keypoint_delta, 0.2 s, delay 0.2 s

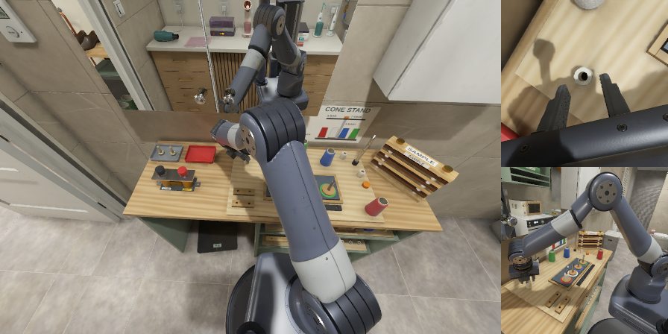R -29 646 543, 28 92 29, 73 -1 -68, 40. Base. Camera 717, 0 80 60, 100 0 0

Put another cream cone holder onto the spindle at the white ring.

R502505502499501500499501500 B500500500
